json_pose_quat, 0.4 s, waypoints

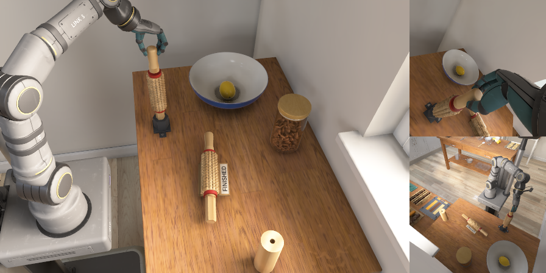R 358 309 321, -2 0 -100, 98 18 -2, 21, tips 13 22 104, 20 55 105, 5 55 105. Base. Camera 352 -532 924, 12 64 -76, 98 -18 1
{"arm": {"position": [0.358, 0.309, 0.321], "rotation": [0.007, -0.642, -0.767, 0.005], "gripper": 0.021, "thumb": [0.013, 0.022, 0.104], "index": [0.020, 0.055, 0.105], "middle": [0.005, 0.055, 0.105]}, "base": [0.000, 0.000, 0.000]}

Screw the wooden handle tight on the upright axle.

{"arm": {"position": [0.359, 0.310, 0.322], "rotation": [0.001, -0.902, -0.432, 0.001], "gripper": 0.006, "thumb": [0.016, 0.041, 0.098], "index": [0.019, 0.046, 0.102], "middle": [0.004, 0.045, 0.101]}}
